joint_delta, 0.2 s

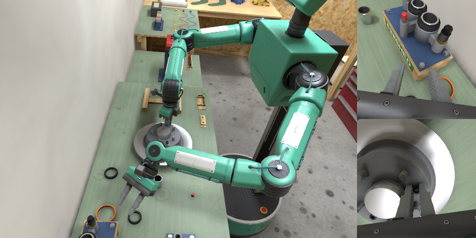R joints 80 7 -94 83 -100 83 111, 573 75 107, 0 1 -100, -56 -83 -1, 11. L joints 68 52 -77 81 -153 73 85, 762 509 153, 54 54 -65, 71 -70 0, 41. Torso joints 721. Base. Camera 716 949 942, -16 -73 -67, -99 14 8

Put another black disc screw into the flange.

R490499513499488512764515 B500500500
